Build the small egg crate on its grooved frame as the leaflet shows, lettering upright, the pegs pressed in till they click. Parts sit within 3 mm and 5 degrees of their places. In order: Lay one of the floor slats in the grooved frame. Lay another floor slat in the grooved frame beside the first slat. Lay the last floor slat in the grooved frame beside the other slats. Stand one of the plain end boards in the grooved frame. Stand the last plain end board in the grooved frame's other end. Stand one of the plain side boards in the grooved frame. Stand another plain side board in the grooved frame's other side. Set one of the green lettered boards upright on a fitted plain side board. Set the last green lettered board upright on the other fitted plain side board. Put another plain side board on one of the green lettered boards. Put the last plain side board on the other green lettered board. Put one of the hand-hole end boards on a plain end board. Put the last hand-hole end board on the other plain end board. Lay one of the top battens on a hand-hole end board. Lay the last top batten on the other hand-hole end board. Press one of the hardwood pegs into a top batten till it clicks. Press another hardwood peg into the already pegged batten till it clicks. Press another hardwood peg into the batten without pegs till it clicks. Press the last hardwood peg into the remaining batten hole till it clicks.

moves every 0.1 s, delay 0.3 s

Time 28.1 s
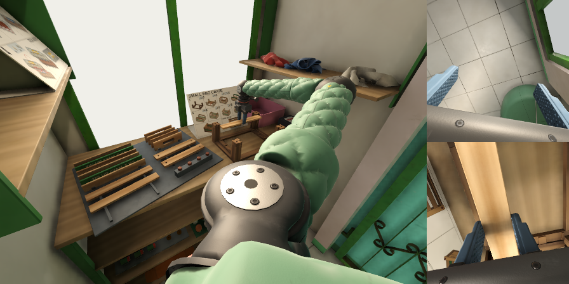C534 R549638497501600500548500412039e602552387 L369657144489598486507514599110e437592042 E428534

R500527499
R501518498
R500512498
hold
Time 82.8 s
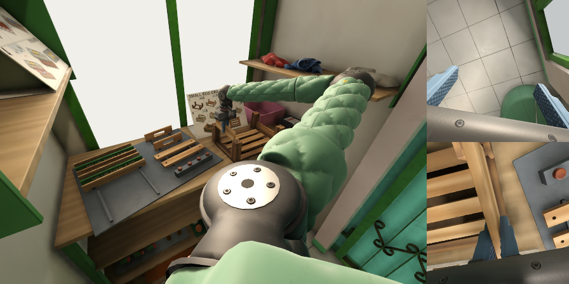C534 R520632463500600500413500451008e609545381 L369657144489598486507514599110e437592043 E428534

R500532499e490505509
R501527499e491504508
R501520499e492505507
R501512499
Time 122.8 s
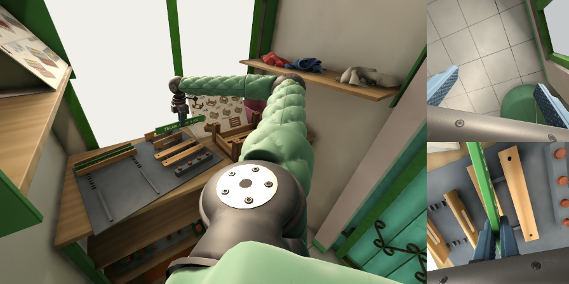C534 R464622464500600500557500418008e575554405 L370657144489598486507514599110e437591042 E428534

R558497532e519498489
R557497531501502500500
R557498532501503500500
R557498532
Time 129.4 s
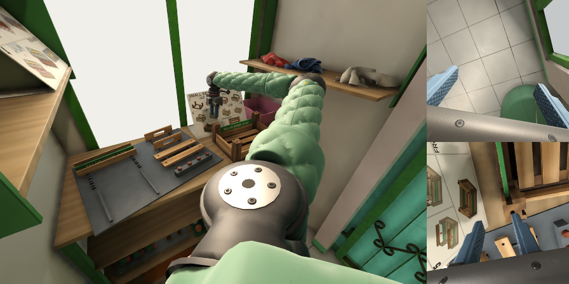C534 R502623494500600501552500414040e585552399 L369657144489598486507514599110e437592042 E428534

R442498475500497500500
R442498476
R442498476500498501500
R440498475500497500500
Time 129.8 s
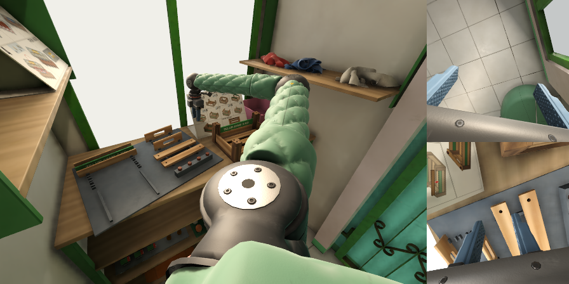C534 R476623483500600500555500416040e574554405 L370657144489598486507514599110e437592042 E428534

R440498474500497500500
R441498475
R441498475500498501500
R442498475500497500500e451508510
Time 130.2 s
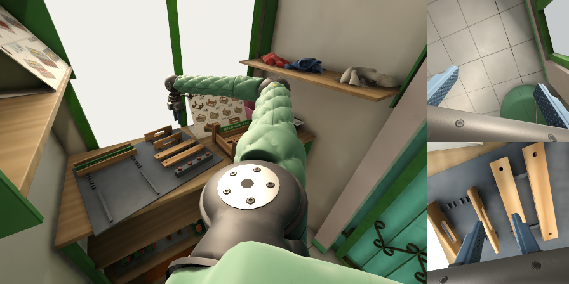C534 R450623473500600500558500418040e559558411 L370657144489598486507515599110e437591042 E428534

R441498475e448506508
R440497475500498500500
R441498475500498501500
R442498475500498501500
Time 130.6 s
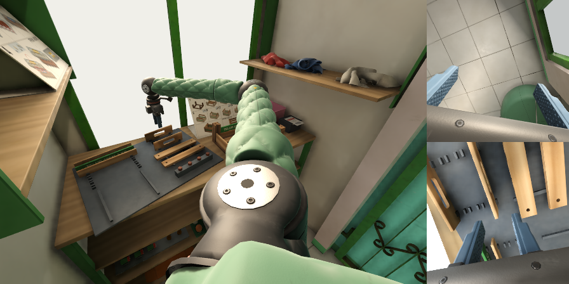C534 R424624463500600500561500420040e541562415 L370657144489598486507515599110e438591042 E428534

R443498475500498500500
R440497474500498500500e438504497
R442498476501498500500
R444500476501498501500
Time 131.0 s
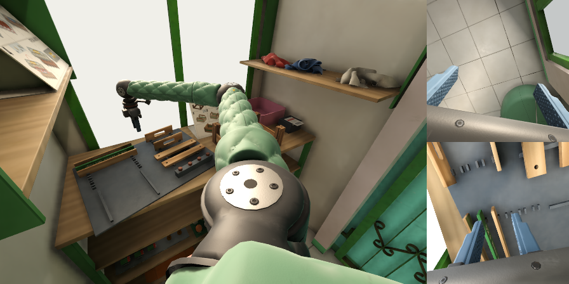C534 R399624453500600500563500422040e520565417 L370657144489598486507515599110e438591042 E428534

R448505477
R458512482500499501500
R470518487
R485519493
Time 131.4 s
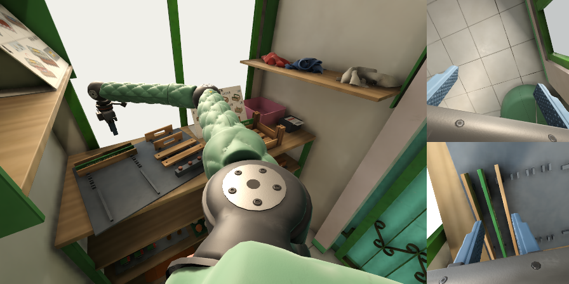C534 R373623443501600500565500424040e497566415 L371657144489598486507514599110e438591042 E428534

R494515496
R499507500
R501501500500499500500
R501499499
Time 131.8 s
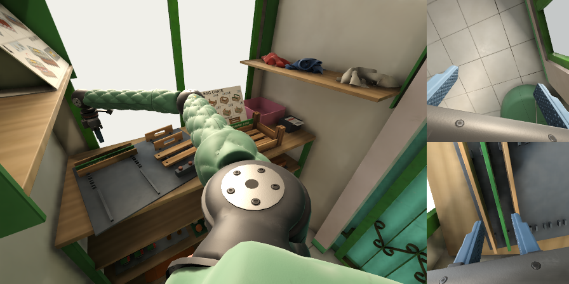C534 R359630437500600500566500425040e484570412 L371657144489598486507514599110e439590042 E428534

hold
hold
hold
R502498500
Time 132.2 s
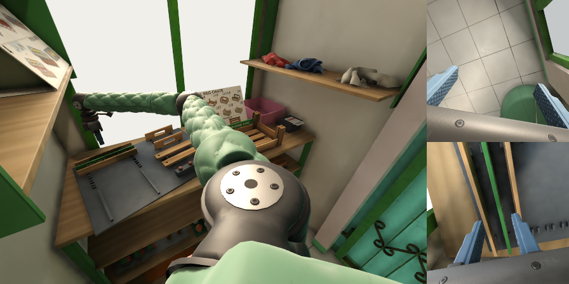C534 R358633437500600500566500425040e483571412 L371657144489598486507514599110e438590042 E428534

hold
hold
R501499500
hold
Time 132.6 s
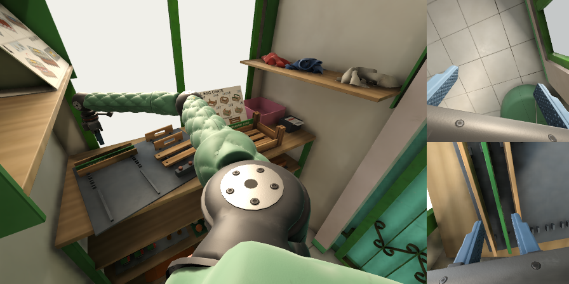C534 R358633437500600500566500425040e483571412 L371657144489598486507514599110e439590042 E428534

hold
R501512499500500500483e492503497
R501526499
R501535499
R502539500
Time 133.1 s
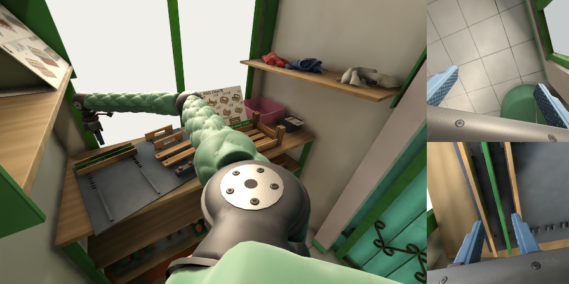C534 R358633437500600500566500425040e483571412 L371657144489598486507514599110e439590042 E428534

R502536500
R501531500
R501524499
R501518499e489506496
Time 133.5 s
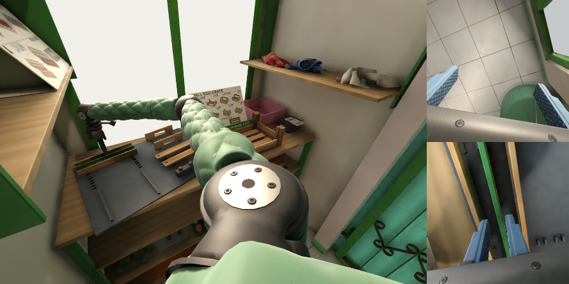C534 R358648437500600500566499425023e482576411 L371657144489598486507514599110e439591042 E428534

R501513499e491504496
R500506500
R501502499501500500500
hold
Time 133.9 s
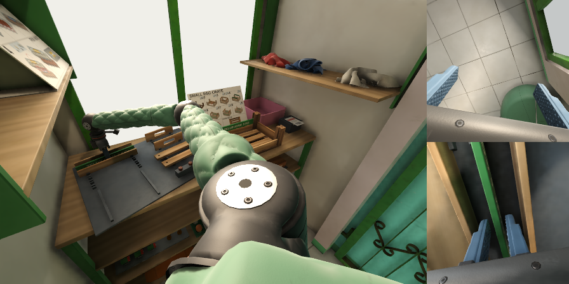C534 R359659437500600500566499425023e480580410 L371657144489598486507514599110e439591042 E428534

hold
R501498500500500500477
hold
R501499500
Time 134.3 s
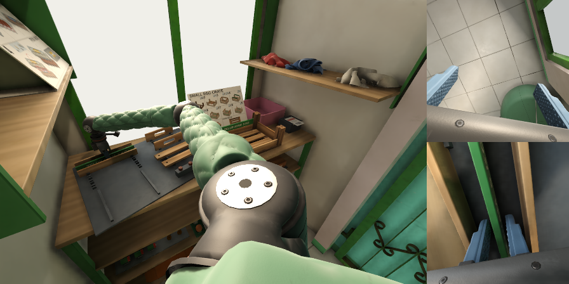C534 R359662437500600500566500425023e480580410 L371657144489598486507514599110e439591042 E428534

hold
hold
hold
hold
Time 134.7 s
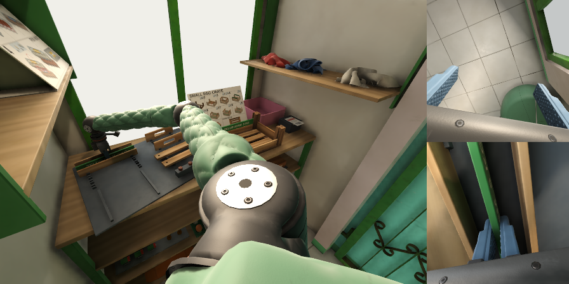C534 R359662437500600500566500425009e480580410 L371657144489598486507514599110e439591042 E428534

hold
R501487499
R501474499
R501459500
R502450499
R508443500e504480504
R517441502500501500500
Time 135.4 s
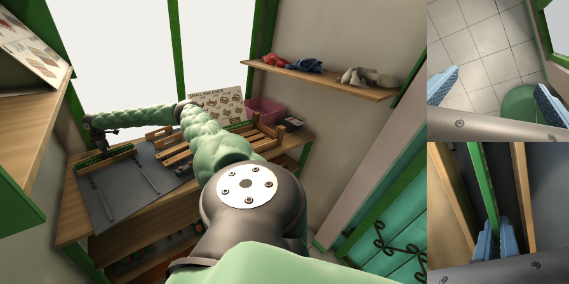C534 R359657437500600501566500425008e481579410 L371657144489598486507514599110e439591042 E428534

R532445504
R545456505499501500500
R557472507499502500500
R562486508e551492507
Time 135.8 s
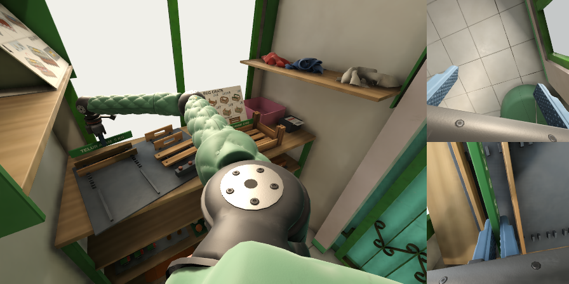C534 R362634438500600501566501425008e487570413 L371656144489599486507514599110e439590042 E428534

R564495508500501499500e555493504
R564499508500502499500e553492502
R564500508499502499500
R566498508499502500500
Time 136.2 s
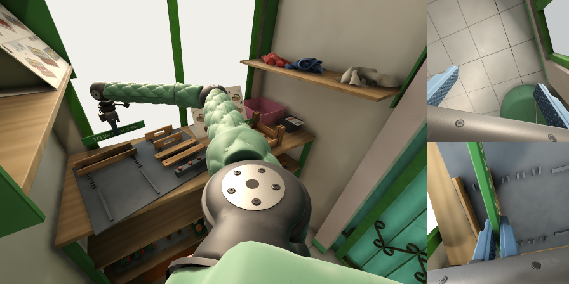C534 R384622440499600501565501424008e509565417 L371657144489598487507514599110e438590042 E428534

R566499507500502500500
R565499507500502500500
R564498507500502500500
R564498507500503500500
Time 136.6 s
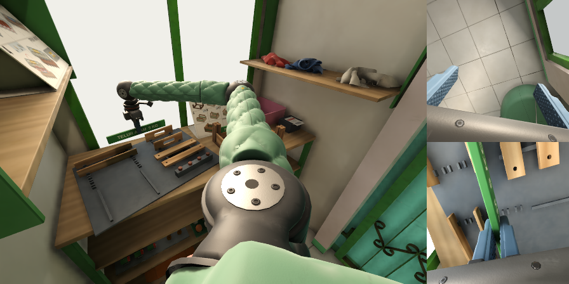C534 R408622443500600500563500422008e535562416 L370657144489598486507514599110e438591042 E428534

R565498507
R566498507499502499500
R564498507499502499500e545491481
R564498508500503500500e546493478
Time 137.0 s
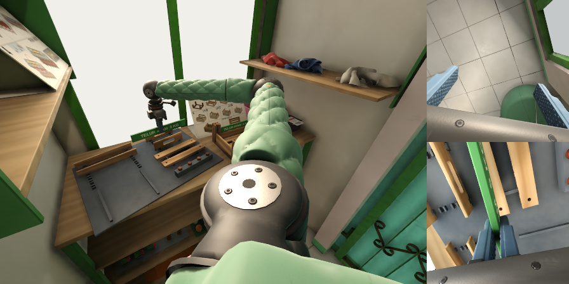C534 R438622447499600501560501420008e560558411 L370657144489598486507514599110e438591042 E428534

R565498508500503500500e545492476
R565498507500502500500e543490474
R565498507500502500500e541491473
R563497506500502500500e537491473
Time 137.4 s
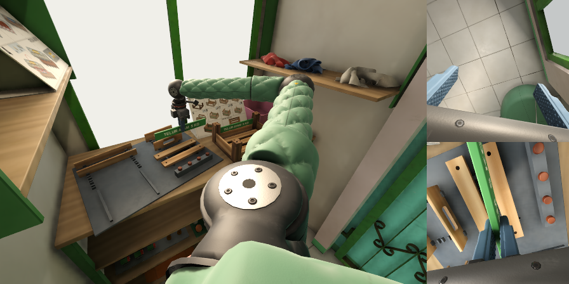C534 R466622451500600500557500418008e582553401 L370657144489598486507514599110e437592042 E428534

R563498507500502499500e536491472
R565499508500502499500e533493472
R564498508500502500500e532494471
R565498507500502500500e529493471
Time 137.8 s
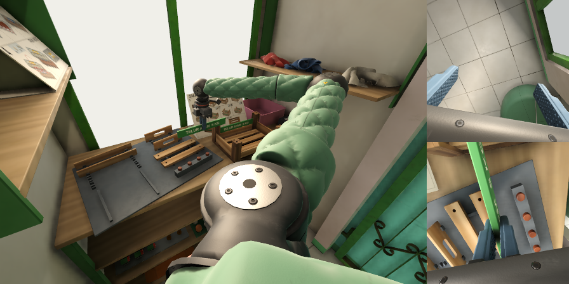C534 R493622454499600500554500416008e600549389 L369657144489598486507514599110e437592042 E428534

R564497507500502500500e527493471
R565498507500502499500e525496472
R562498507501502499500e523496473
R558499507501502500500e518498478
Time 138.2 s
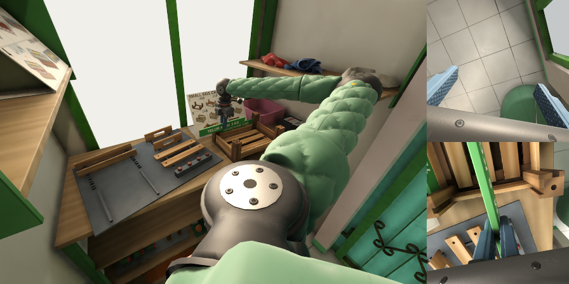C534 R521623458500600500552500415008e614546376 L369657144489598486507514599110e437592043 E428534

R549501505e514500482
R538502504500501500500e509500488
R526504502e506501492
R515505501
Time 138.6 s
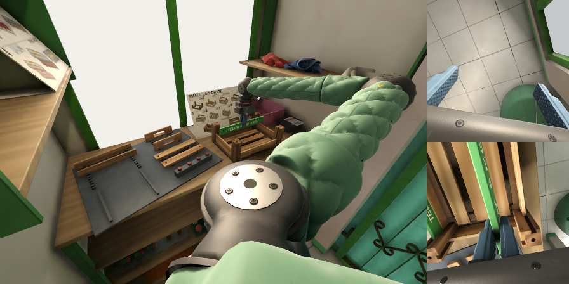C534 R547623461500600500549500413008e624545364 L369657145489598486507514599110e436592043 E428534

R508503499
hold
hold
hold
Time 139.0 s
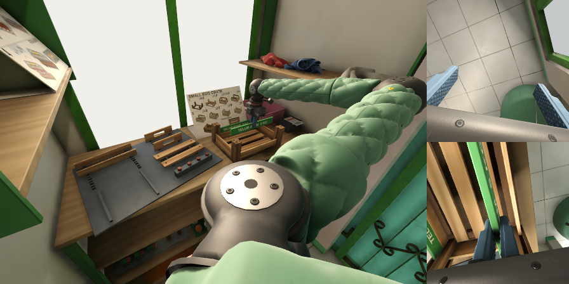C534 R559625463500600500549500413008e627545360 L369657145489598486507514599110e436593043 E428534

hold
hold
R500498499
R499498499
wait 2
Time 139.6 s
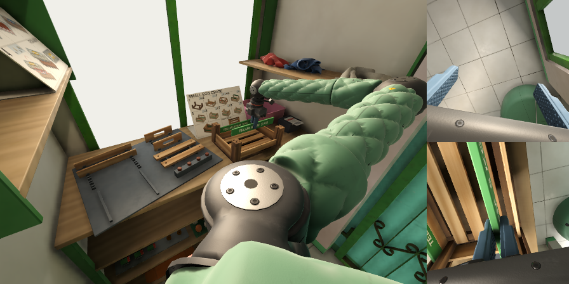C534 R560625463500600500549500413008e627545359 L369657145489598486507514599110e436593043 E428534

hold
R512498494501500499500
R522499491501500498500
R525501490501500498500
R522503491
